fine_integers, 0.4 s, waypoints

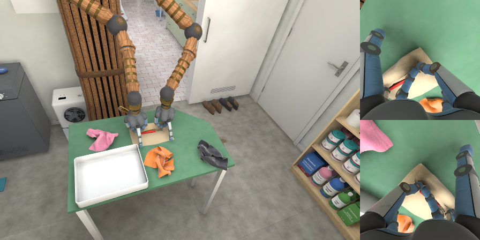R 494 139 866, -7 1 -100, 0 100 1, 0, tips 0 -2 177, 126 0 173, 0 17 177, -117 0 176. L 495 323 866, -7 0 -100, -9 100 0, 0, tips 0 1 176, 116 0 176, 0 -17 176, -117 0 176. Base. Camera 1378 15 1860, -64 30 -70, 34 94 9
49366,13943,86592,-11,-30694,-99,0,0,-226,17732,12599,-2,17296,8,1728,17724,-11722,10,17607,49481,32277,86609,1363,-30724,-32,0,0,125,17642,11649,-15,17648,-30,-1744,17642,-11703,11,17620,0,0,0

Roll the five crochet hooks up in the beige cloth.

49361,13929,86533,-7,-30696,-81,3267,0,-2655,17872,14547,-2,15727,-4,2591,17930,-14392,10,15873,49530,32286,86514,1370,-30718,-52,3142,0,2566,17888,14555,-14,15754,-21,-2511,17952,-14563,11,15747,-1,-1,0
